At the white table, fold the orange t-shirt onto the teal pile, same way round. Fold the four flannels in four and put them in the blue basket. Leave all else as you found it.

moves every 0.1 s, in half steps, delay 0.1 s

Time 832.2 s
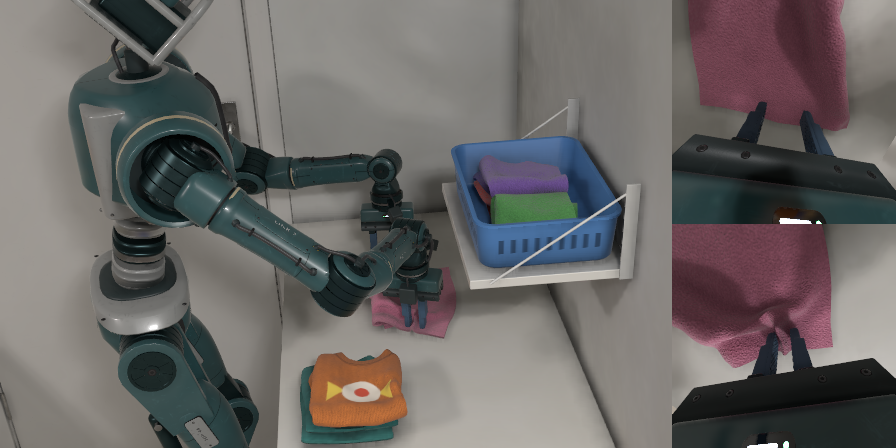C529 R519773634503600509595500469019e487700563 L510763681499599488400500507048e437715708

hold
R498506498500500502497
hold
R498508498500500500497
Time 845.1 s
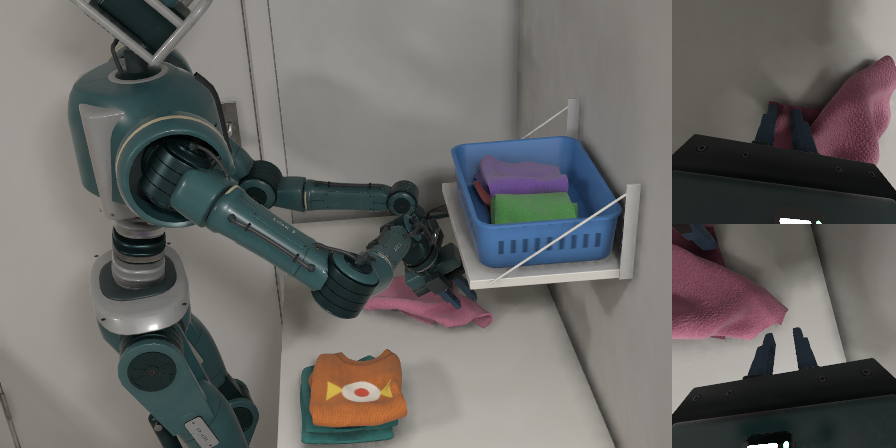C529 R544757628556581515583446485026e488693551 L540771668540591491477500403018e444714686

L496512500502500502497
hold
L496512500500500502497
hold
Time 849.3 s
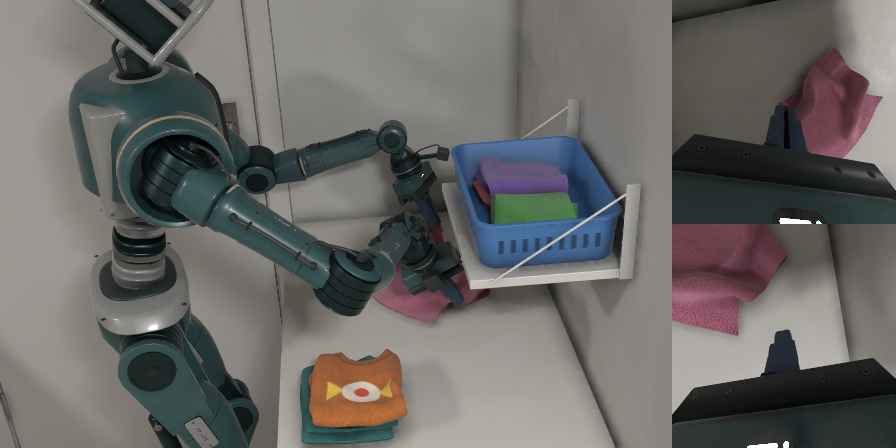C529 R538758631547586518588453496000e489692552 L536749693539590481455500410004e441714705

R464510523490476519500
R466512521490476519500
R468514519492476517500
R470520519492474517500
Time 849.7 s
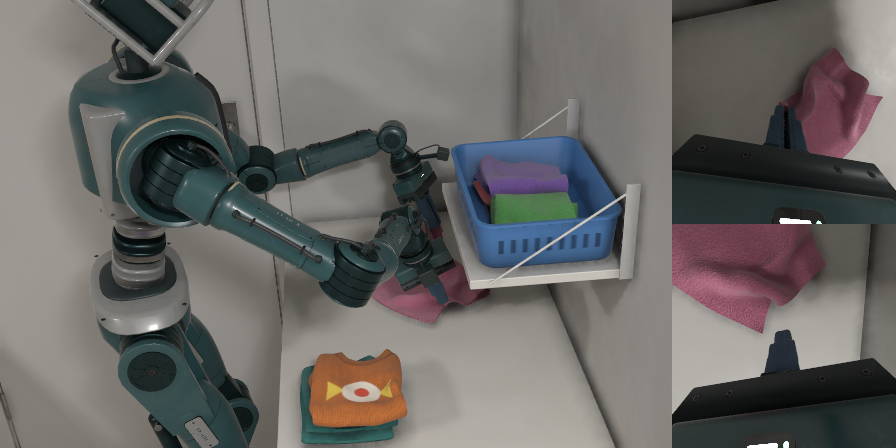C529 R530761636531593519593466517000e491691556 L536749693539590481455500410004e441714705

R472528522494474520500
R474534520494476520500
R474536520494476518500
R481532516495480514500
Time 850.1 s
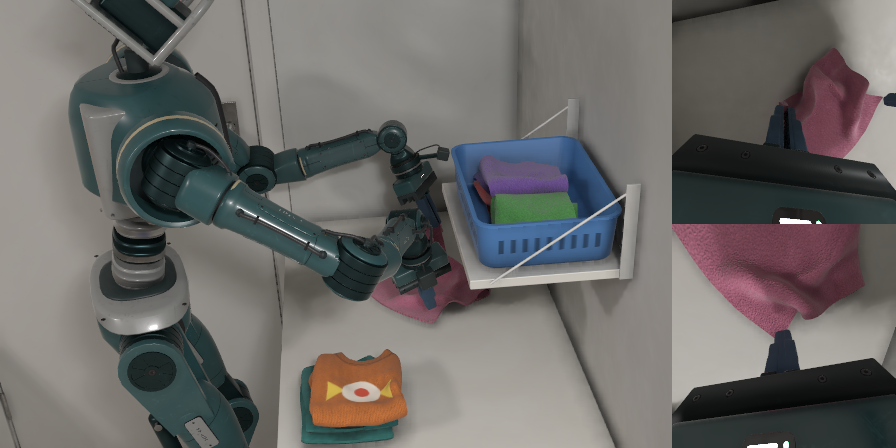C529 R525768640515597519592480535000e492692562 L536749693539590481455500410004e441714705

R487524511497486510500
R494512505497492506500
hold
R500500500500500500500
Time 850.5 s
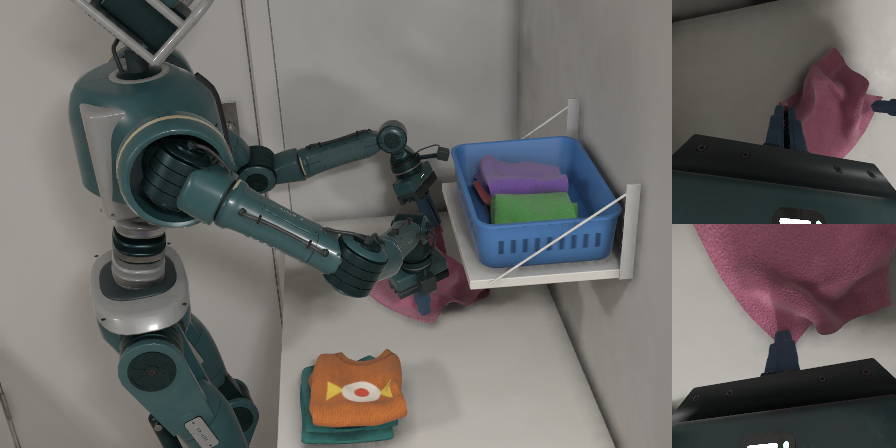C529 R524770641510598518590483540000e492693565 L536749693539590481455500410004e441714705

hold
hold
R500502500
R500504500
R500506500
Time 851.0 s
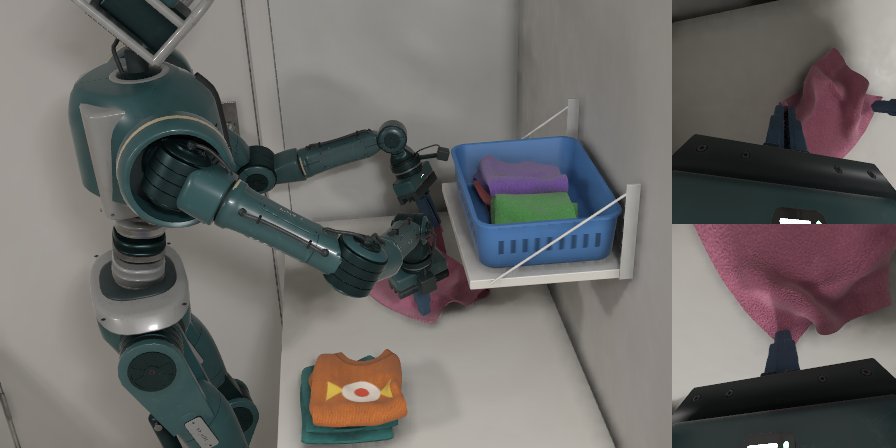C529 R524771641510598518590483539000e492693565 L536749693539590481455500410004e441714705

hold
R500504500
R500504500
R500506500
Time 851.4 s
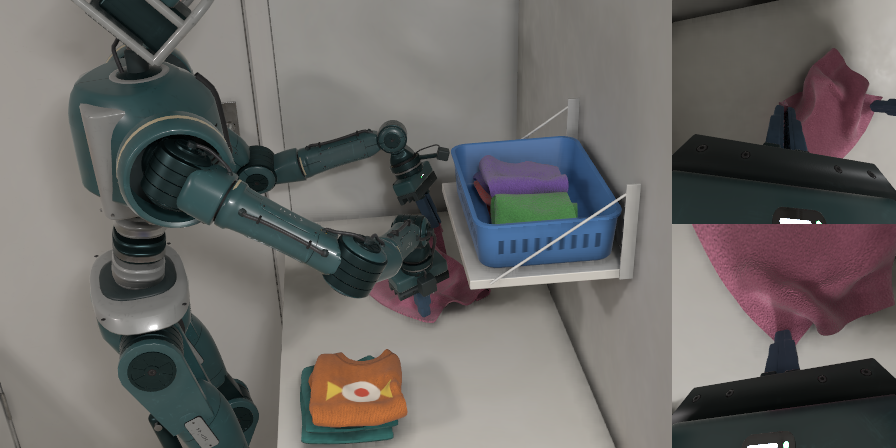C529 R524771641510598518590483539000e492693565 L536749693539590481455500410004e441714705

hold
R500504500
R500504500
hold
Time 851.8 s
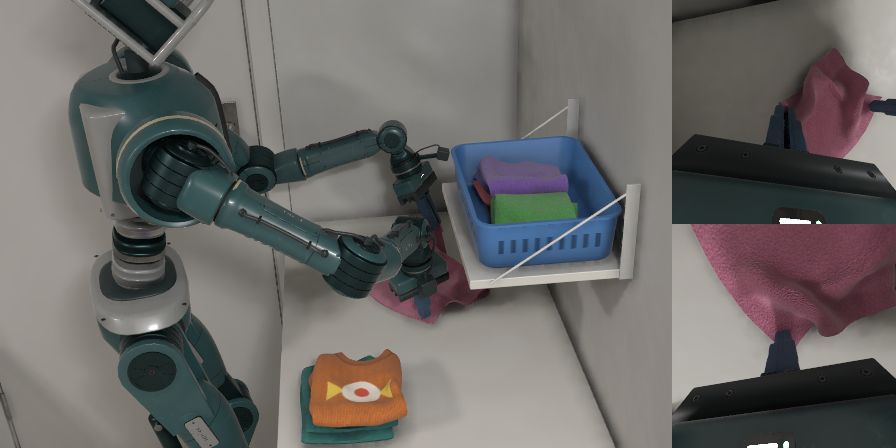C529 R524772641510598518590483539000e491694565 L536749693539590481455500410004e441714705

R500502500
hold
hold
R496502498500502500500 L500502500
R491502493500504500500 L500506498500502500500
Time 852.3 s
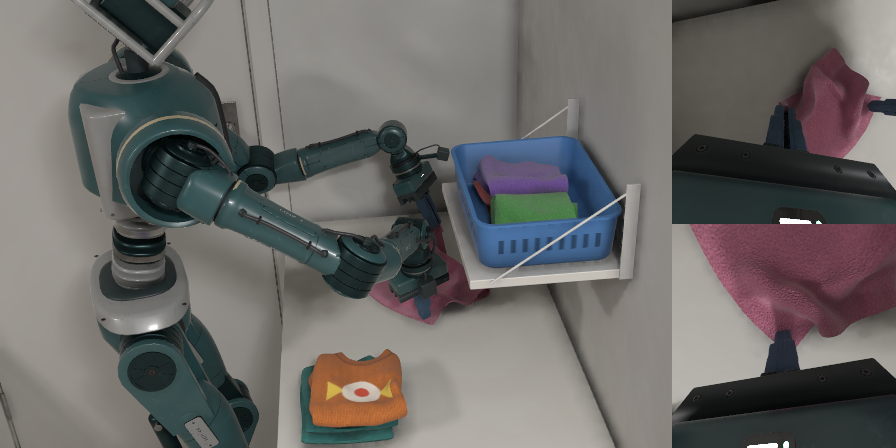C529 R523773641511598518591483538000e491694565 L536749693539590481455500411004e441714705

R481504486498508500500 L500508496
R473504482498510502500 L499510494500504500500
R470502479498512502500 L499510494500506500500
R468504477498514502500 L500512496
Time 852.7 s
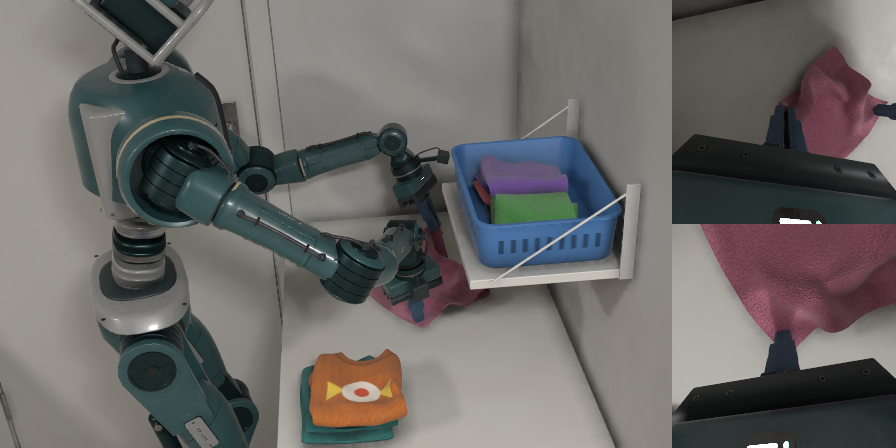C529 R518773637511598516593484532000e490695561 L536751692538590480453500412004e441714705

R466504479498516502500 L501512494500504502500
R466504481498516502500 L499514494502504502500
R463504483498514502500 L499514492502506500500
R463504485498514502500 L501516492
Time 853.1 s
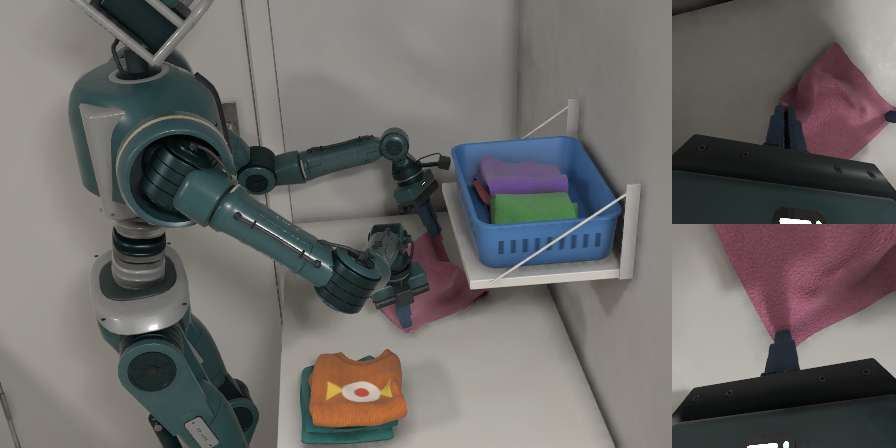C529 R512773634512598514596485523000e488696557 L536754691537591479451500413004e441714704

R461504487500514502500 L501516492500504500500
R461504489500514504500 L499516494500506502500
R461504489498514504500 L499516492500506502500
R461504491498514502500 L499516492502506502500
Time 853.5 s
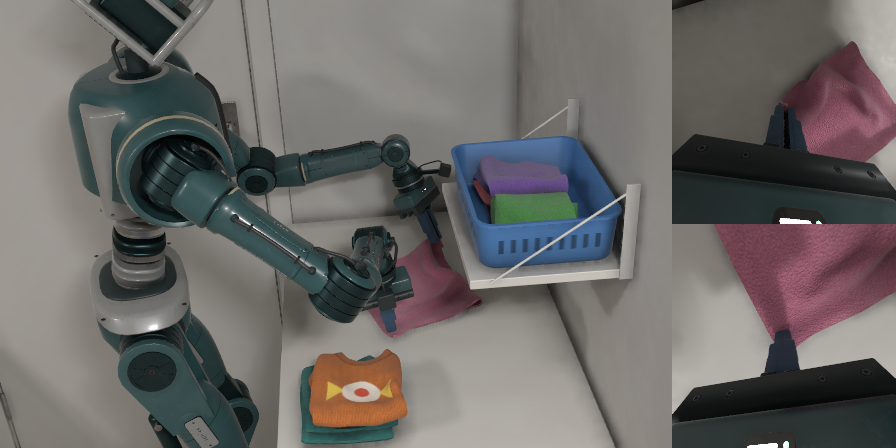C529 R503773631512599512598486512000e486698554 L536757689535591478447500415004e442714703

R460504493498514502500 L497518492502506502500
R460504493498514504500 L497518490502506502500
R460504493500514504500 L495520490502506502500
R460504493500512502500 L495522490502506502500
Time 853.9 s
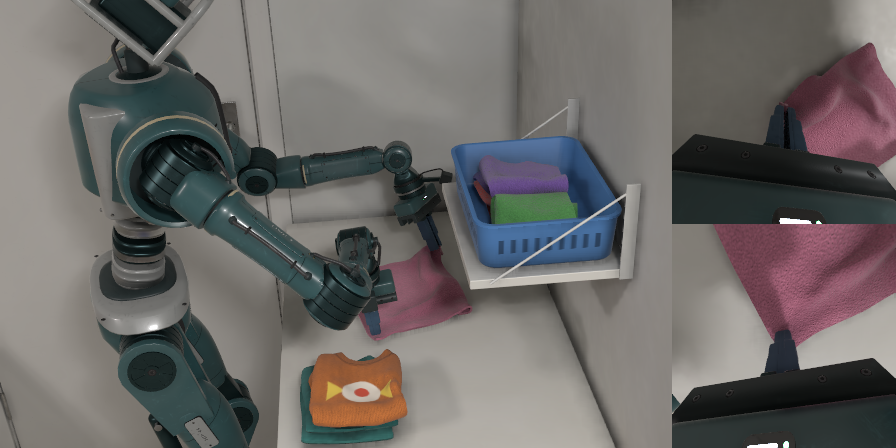C529 R496773630512599510599488503000e484700552 L536761687533592478444500417004e442714702

R460504495498512502500 L495522490502506502500
R460504497498512504500 L495522488502506502500
R464504497500512504500 L497520490502504502500
R472504498500510502500 L497518494500504502500
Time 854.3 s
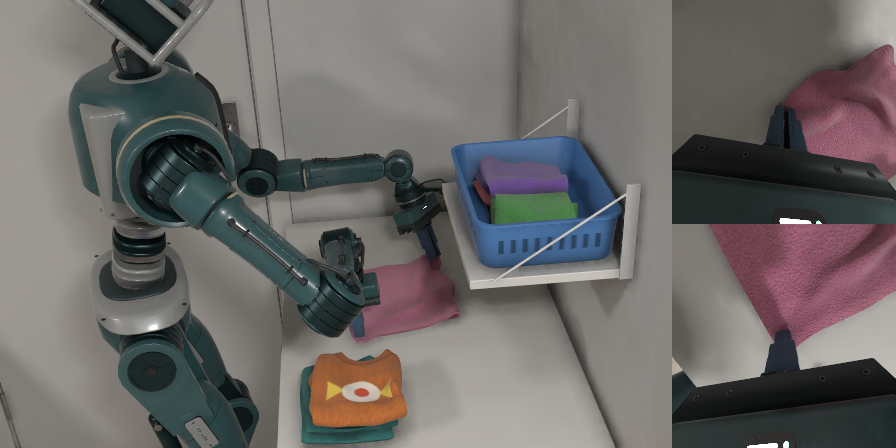C529 R488773629511599508599489494000e481702551 L534766685531593478441500419004e442714701

R480504498 L496512496
L498506498500502500500
hold
hold
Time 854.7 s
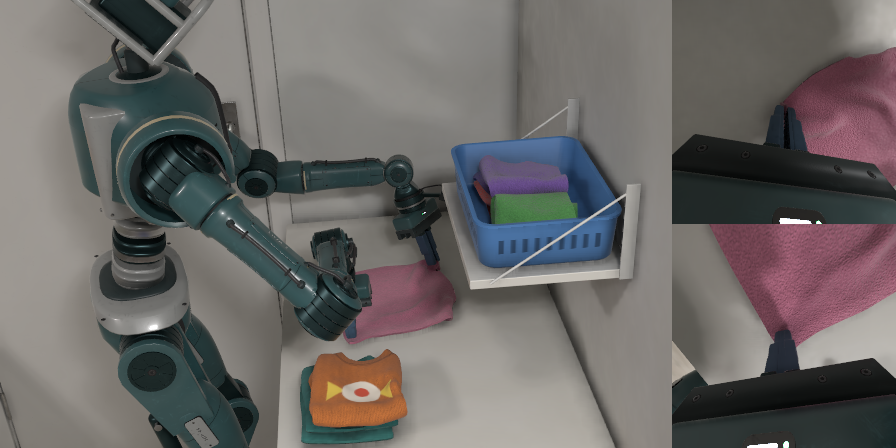C529 R486773629511599508599489492000e480703551 L534767684530593478440500420004e442714701

hold
L500504500500500500522
L500506500
L500506500
hold
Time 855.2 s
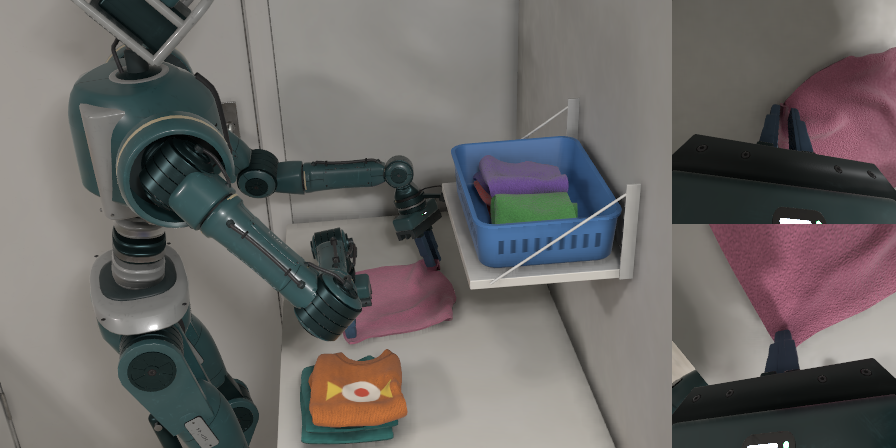C529 R486773629511599508599489492000e480703551 L534768684530593478440500420022e442714700

hold
hold
R502492500500500502540 L498486502500502502522
R504478500500498502540 L496472504502506502500
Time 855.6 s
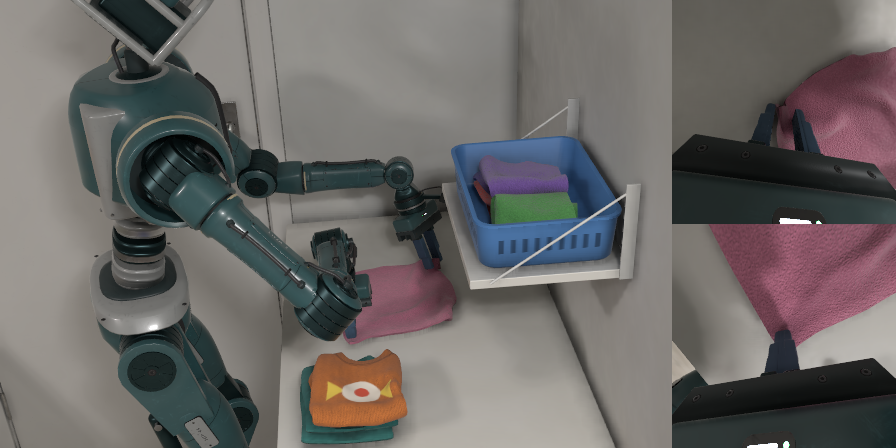C529 R486772629511599508599490492000e481703551 L534767684530593477440500420030e442714701

R514466503502494502540 L490460505504512502500
R520464506504490504540 L482462504504518504500
R527474508504490504500 L478474504506526505500
R529490509502490504500 L476492502509532507500
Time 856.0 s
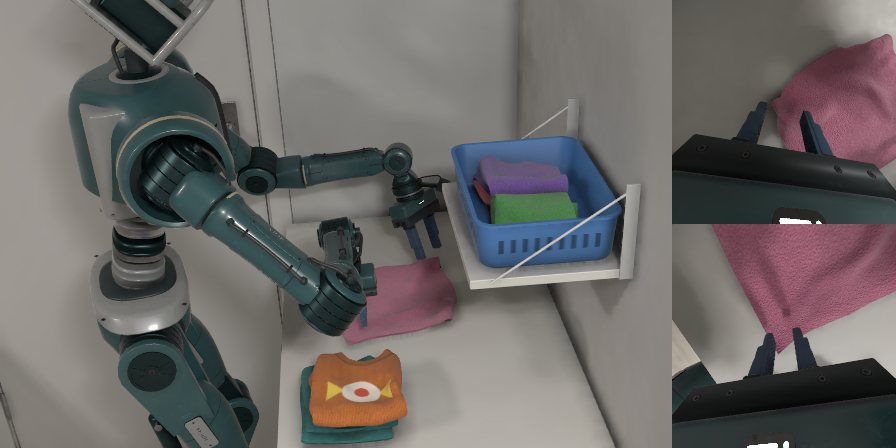C529 R491766630507599510600493499039e483699550 L530760685524594477428501430048e442713704

R533498509500490504500 L470502501511534507500
R537498511500490504500 L468502499509532507500
R541498514502490504500 L464504499509532507500
R545498514502490504500 L462506499509532507500
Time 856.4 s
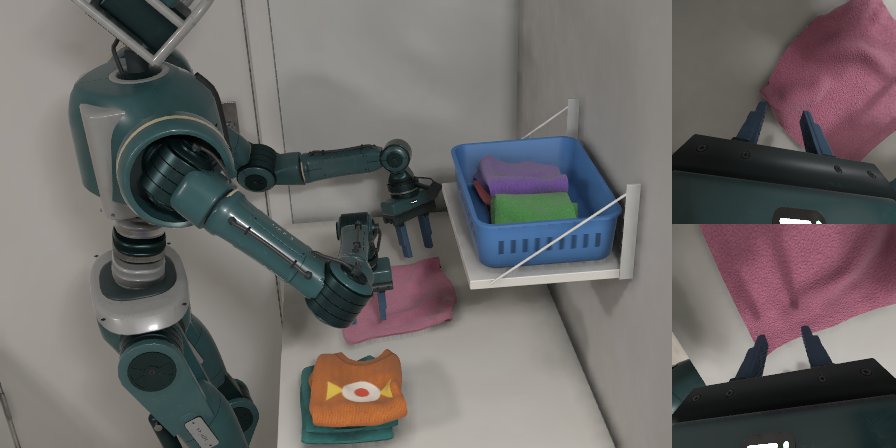C529 R498766632504599511600495505047e486697553 L524760685515597480416502447048e441713706

R547500512502490504500 L458506498509534507500
R551498514500488504500 L454508496510534505500
R555500517500488504500 L452510496510532505500
R557500519502490504500 L452510496509530507500
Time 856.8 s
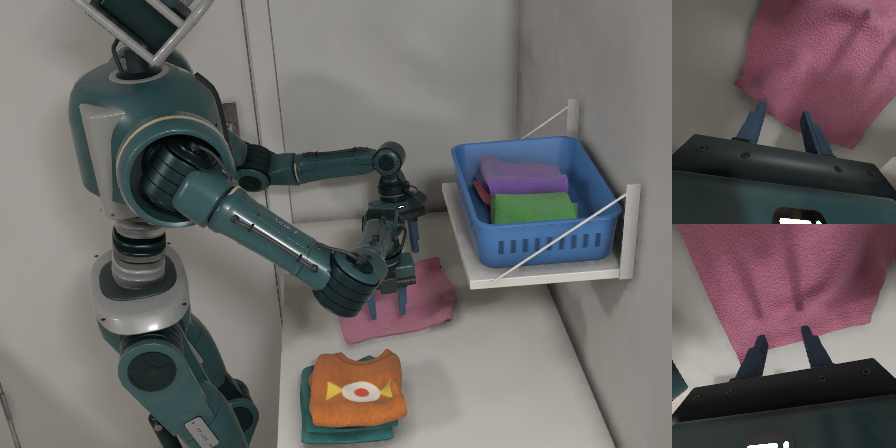C529 R508765635500599511599499513047e489695558 L515762684507598484405502468048e437715709

R547500516502492502500 L458510496507526507500
R535498511500494502500 L468508495506520505500
R520498506 L482504496
hold
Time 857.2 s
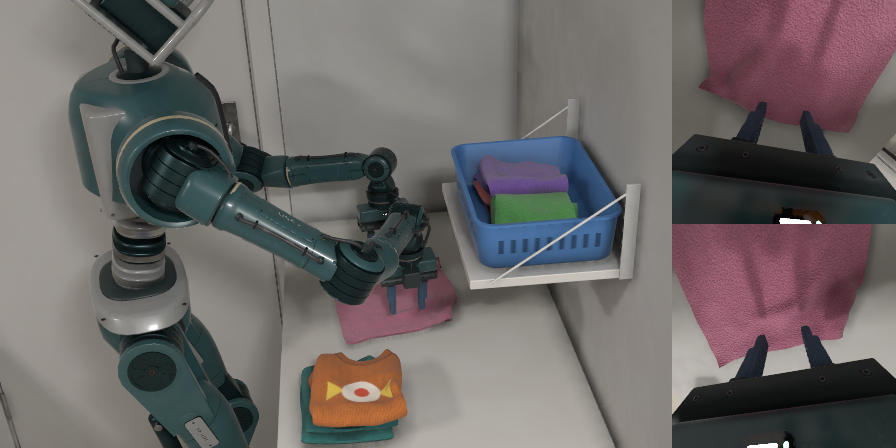C529 R516765638497599511598501518047e491694563 L508763684502599488402500482048e435716711

L500500500500500500500
hold
R500506500 L502504500
R498526500 L502526502
R496544500502500498500 L504546502
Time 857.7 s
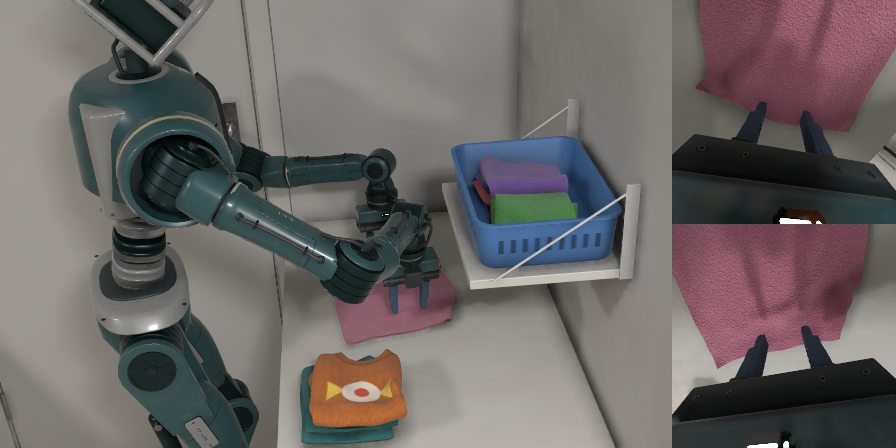C529 R516767638497599512598501517047e490695564 L508765684502599488402500482048e435716711

R496536500 L502538502
L502514500
hold
hold
hold
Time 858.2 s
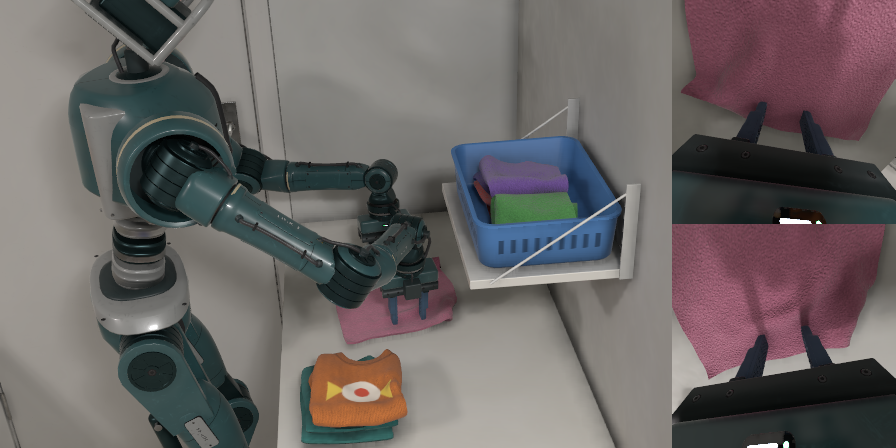C529 R515772638498599512598500517047e489697564 L509770684502599488402500482048e435716710

R500504498 L500504500
R500506500 L500506500
R500508500 L500508500
R500508500 L500508500
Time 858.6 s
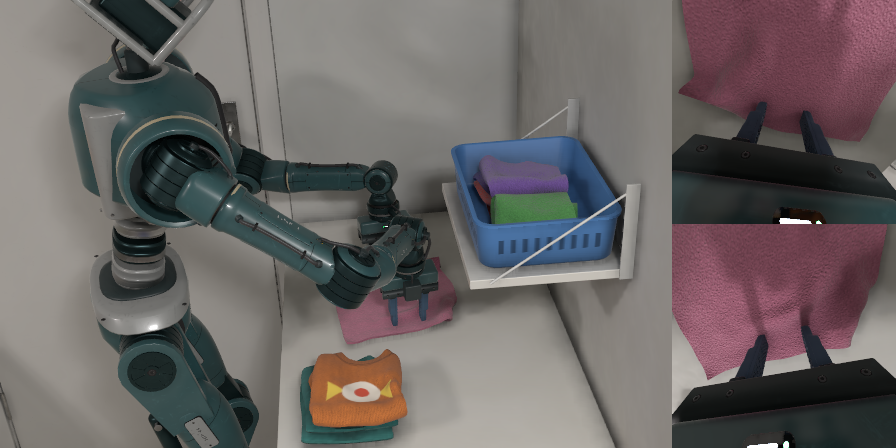C529 R515773638498599512598500517047e489698564 L509771684502599488402500482048e435716710

R500508500 L500508500
R500508500 L500508500
L500508500
hold
hold
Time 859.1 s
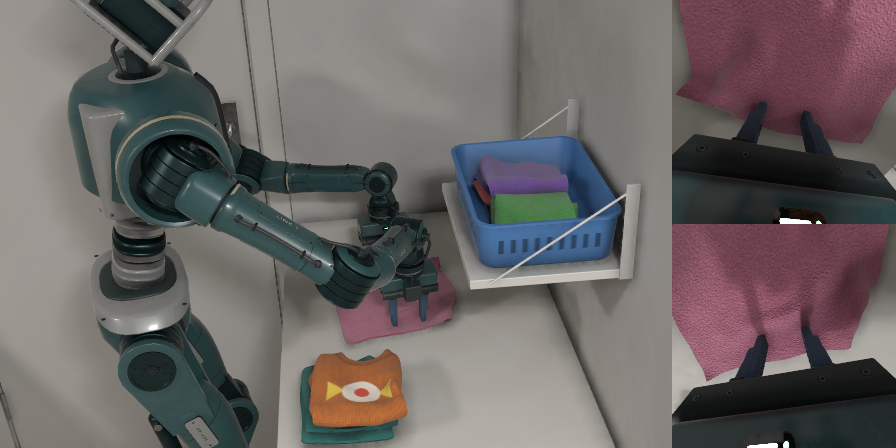C529 R515773638498599513598500518047e489698565 L509772684503599488402500482048e434717709

R500506498
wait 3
R500506500500500500497 L500508500500500502497
hold
R500506498498500500497 L498506500500500500497
hold
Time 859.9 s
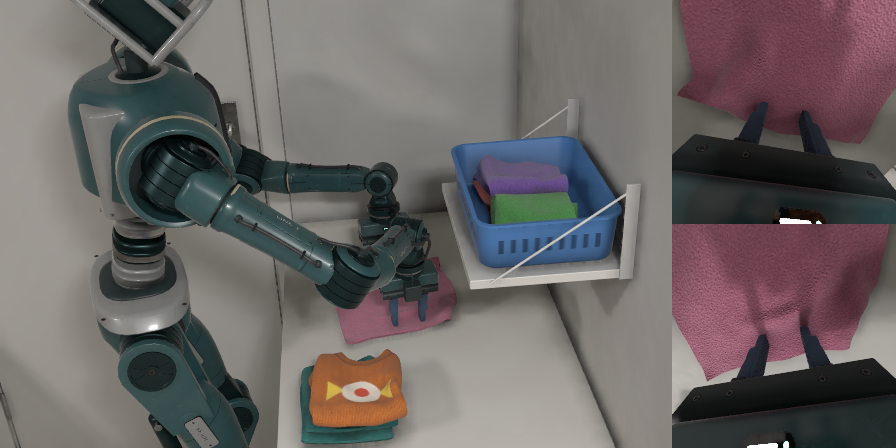C529 R515773638498599512598500518042e489698565 L509772684503599489402501482042e435717709

R500508498500502500497 L498508500498500502497
hold
R500506498500500500497 L498508500500500502497
hold
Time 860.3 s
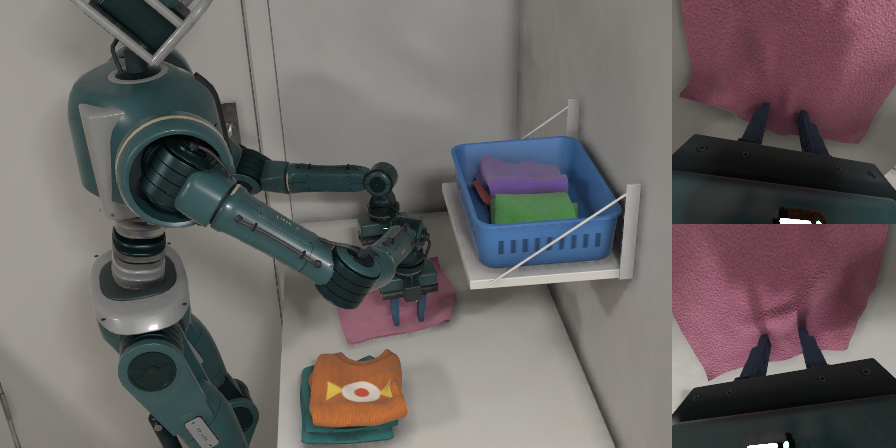C529 R515773638498599512599500517037e489698564 L509772684503599488402500482037e435716709

R500506498500500500497 L498506500500500502497
hold
R500508498500500500497 L498508500500500500497
hold
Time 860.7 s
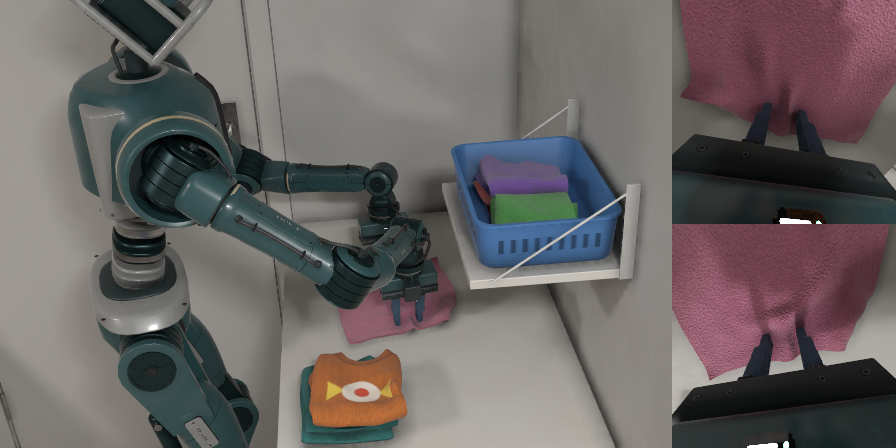C529 R515773638498599513598500517032e489698564 L509772684502599488402500482032e435717709

R500506498498500500497 L498508500500500502497
hold
R502508498500500500497 L498508500500500502497
hold
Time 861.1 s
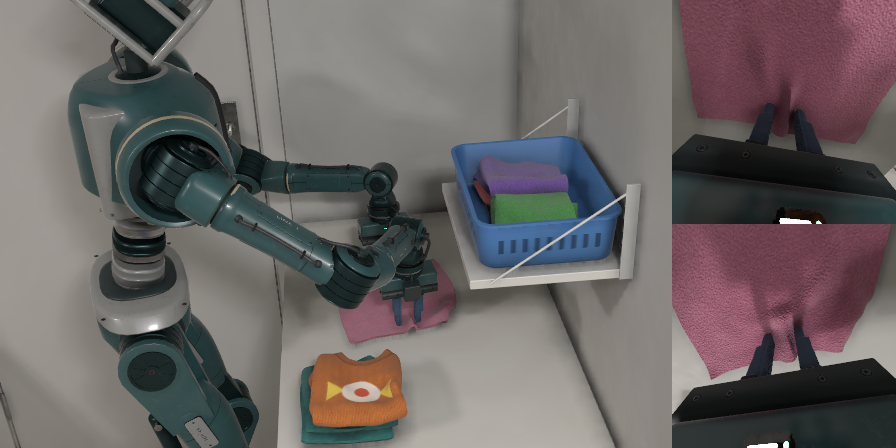C529 R515773638498599512598500517026e489698565 L509772684502599488402500482027e435716709

R500506498500500500497 L498508500500500500497
hold
R500508498500500500497 L498508502500500502497
hold
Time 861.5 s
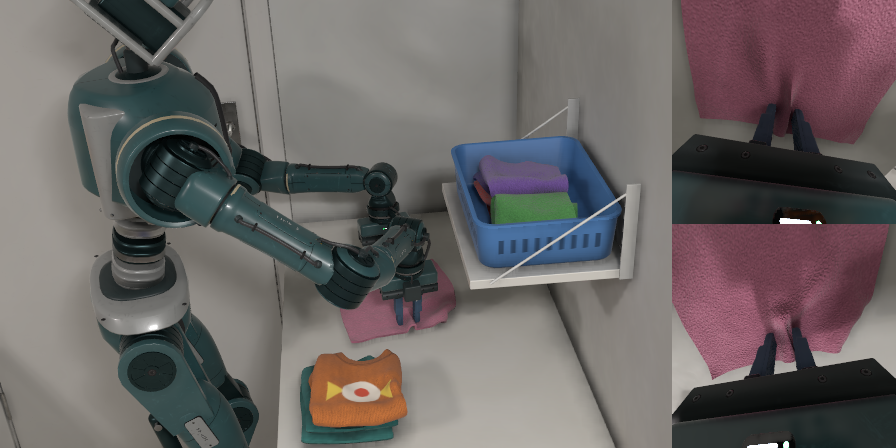C529 R515773638498599513598500518021e489698564 L509772684503599488402501483021e435717709

R502506498498502500497 L498508502500500502497
hold
R500508498500500500497 L498508502500500500497
hold
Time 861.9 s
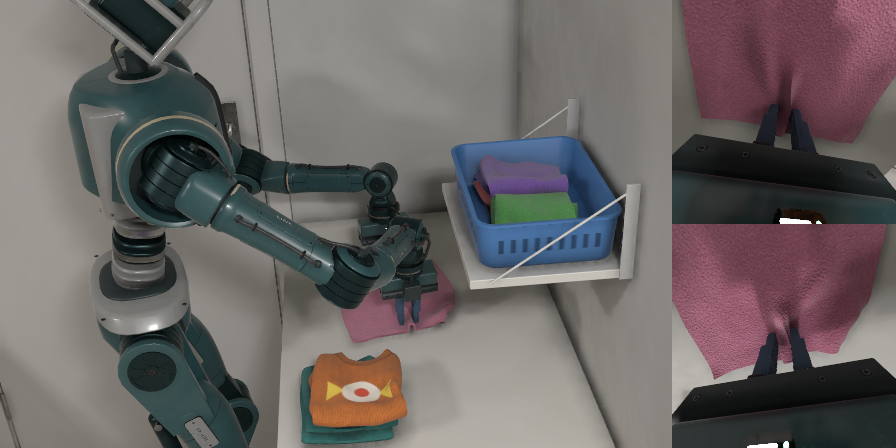C529 R515773638498599512599500517016e489698565 L509772684502599488402500483016e435717709

R500506498500500500497 L498508500500500502497
hold
R502508498498500500497 L498508500500500502497
hold
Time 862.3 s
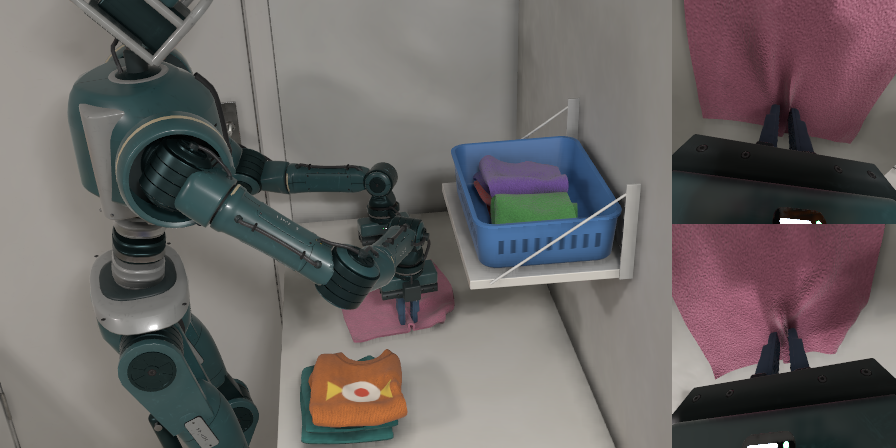C529 R515773638498599513599499517012e489698565 L509772684502599488402500483012e435716709

R500506498500500500497 L498508502500500500497
hold
hold
R500508498
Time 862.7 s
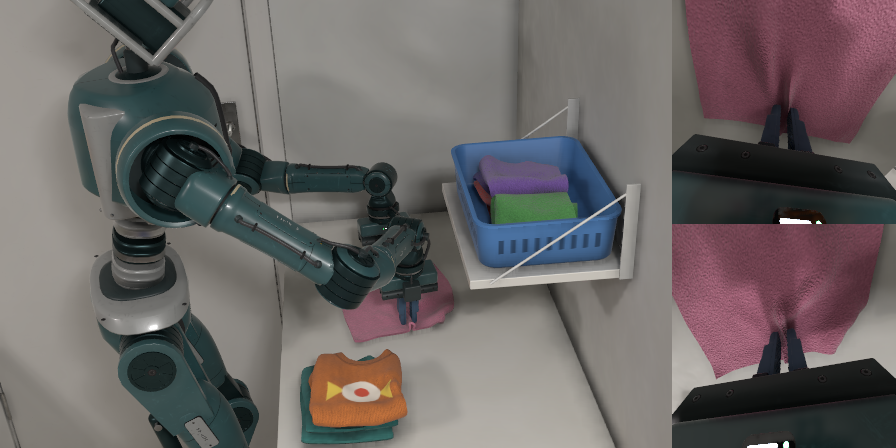C529 R515773638499599513598499517011e489698564 L509772684503599488401501483011e434717709

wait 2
R500508498498500502495 L498508500500500502494
R500508498498500502495 L498508500500500502494
R500508498500500500495 L498508502500500502495
hold
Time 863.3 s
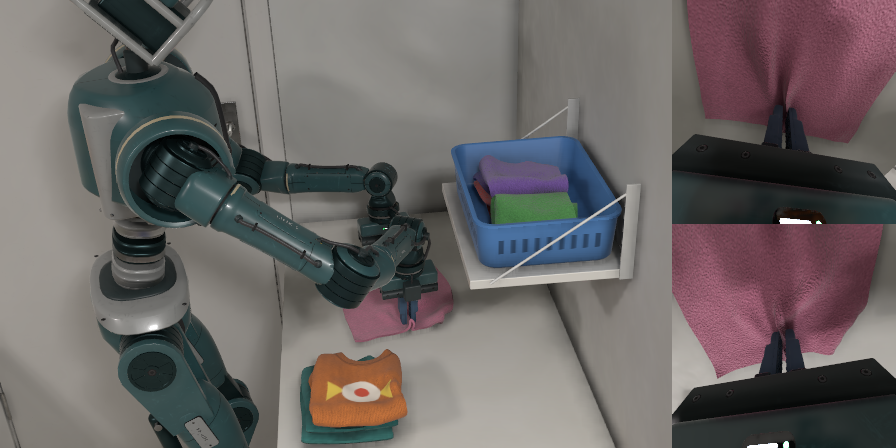C529 R515773638498599512598500517006e489698565 L509772684503599488401501483007e435717709

hold
hold
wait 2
R498498498499502494500 L496500502500502496500
R496488498499504488500 L494488501501504488500
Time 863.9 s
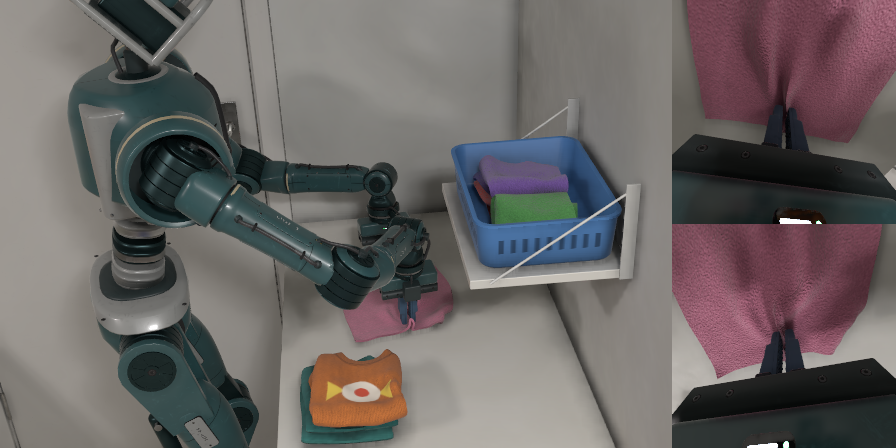C529 R515772638500599513599498517005e489698564 L509772684504599488401502483006e434717710

R498470496502506478500 L496470500504504478500
R502454496502506472500 L502454498504506472490
R511442493505506470500 L512444495505506470500
R519440492505506470500 L523440492503504470500
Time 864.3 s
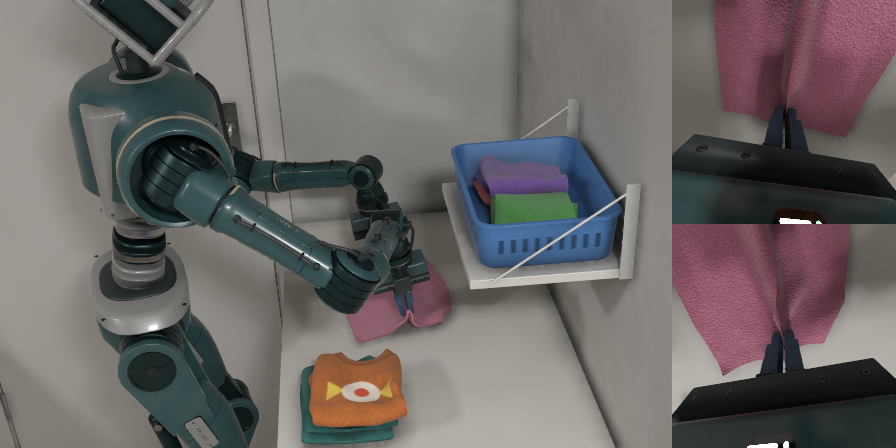C529 R515764637518597514597480513005e489696558 L509763683521597491403520487005e427719714

R523440488502504472500 L529440490502502472500
R523440486502504472500 L531440491502504472500
R525440486502504474500 L533440491502504474500
R527442488502502478500 L533442493502504478500
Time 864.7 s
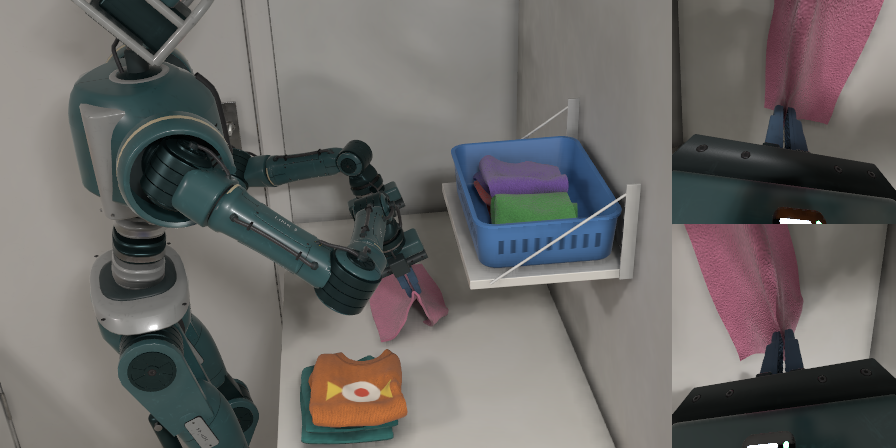C529 R520751634537592516592461509005e489692552 L515751681539592492408538490005e427718716

R529442490502502480500 L535442493502502478500
R529446490502504482500 L535444493502502480500
R525454492501504484500 L529454494501502484500
R518468496501502488500e506482495 L522468496501502488500
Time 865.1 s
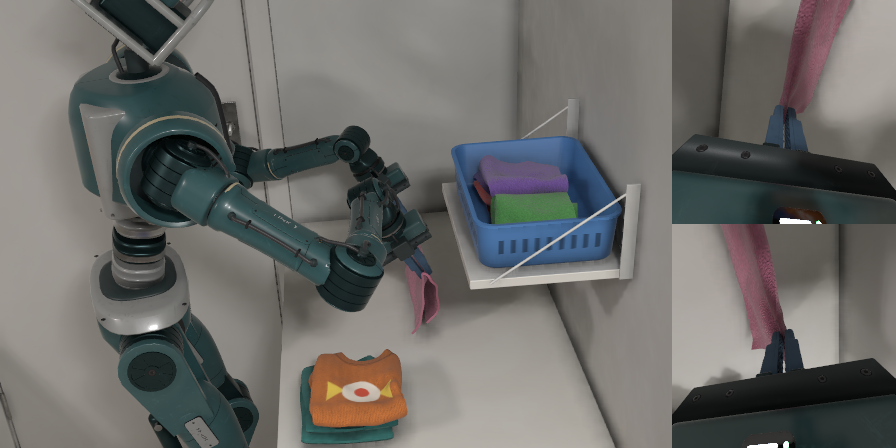C529 R526740633549586516586450507005e490689550 L522739680551586492414550492005e430716716

R510484497e504488496 L512484497
hold
R500500500 L500500500
hold
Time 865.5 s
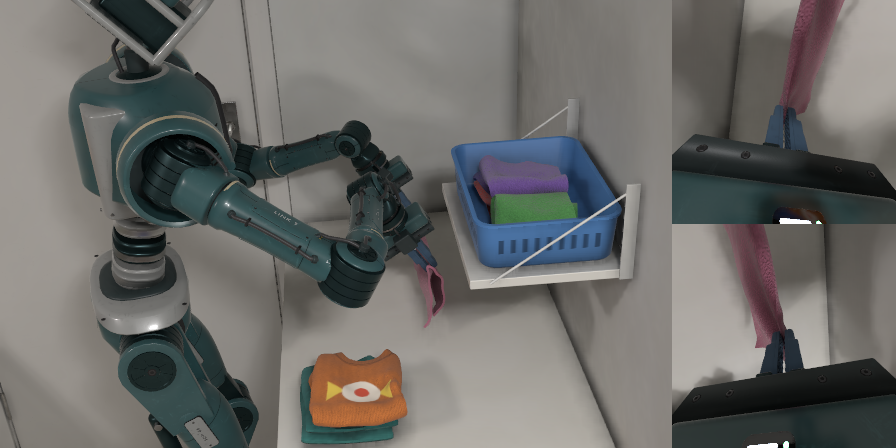C529 R527738632551585516585448506005e490687549 L523737680553585492415552493005e431716716

hold
hold
hold
hold
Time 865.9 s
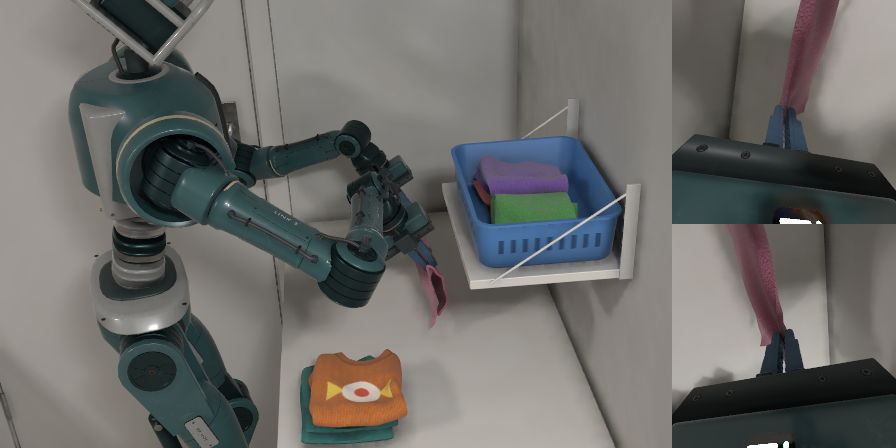C529 R527738632551585516585448506005e491687549 L523737680553585492415552493005e431716716

hold
hold
hold
hold
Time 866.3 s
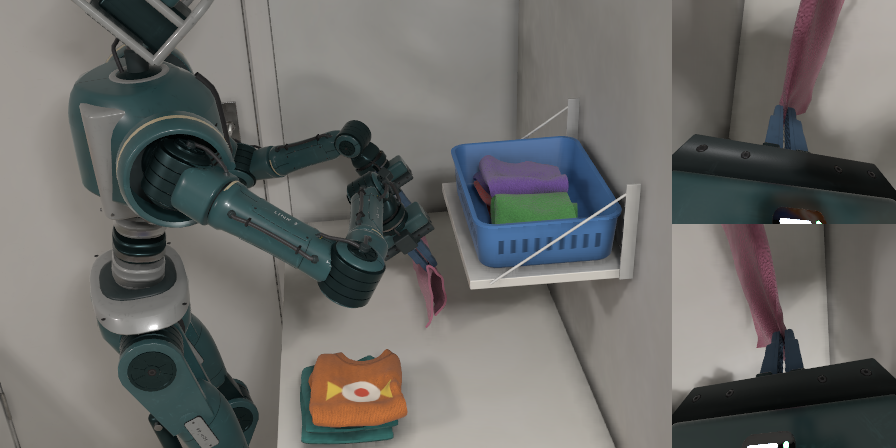C529 R527738632551585516585448506005e491687549 L523737680553585492415552493005e431716716

hold
hold
hold
hold
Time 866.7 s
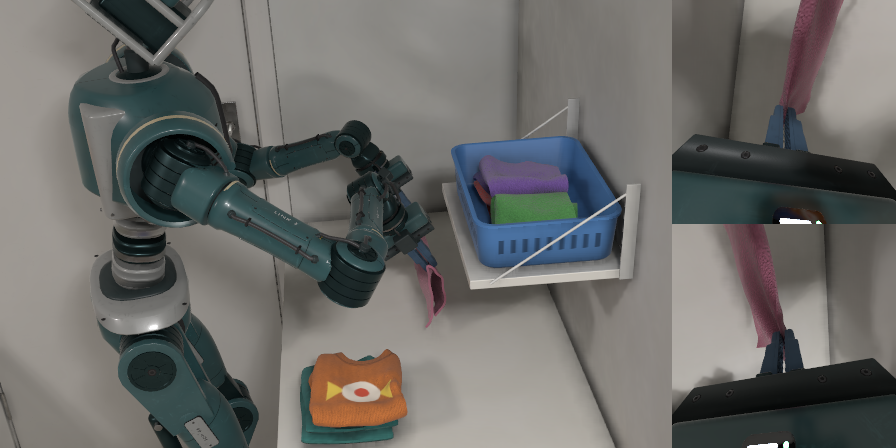C529 R527738632551585516585448506005e491687549 L523737680553585492415552493005e431716716

hold
hold
hold
hold
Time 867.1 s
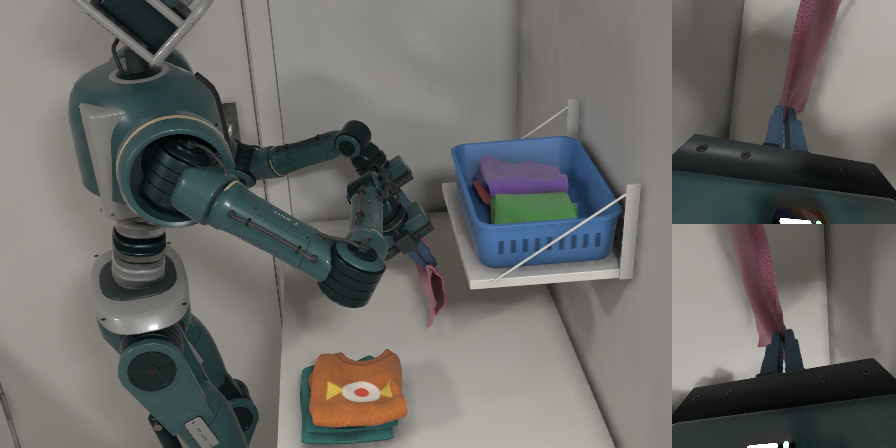C529 R527738632551585516585448506005e491687549 L523737680553585492415552493005e431716716

hold
hold
hold
hold
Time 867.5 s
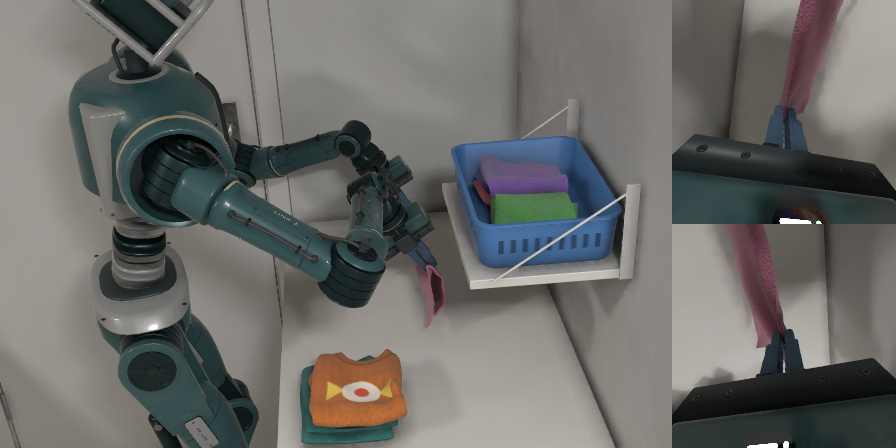C529 R527738632551585516585448506005e491687549 L523737680553585492415552493005e431716716

hold
hold
hold
hold
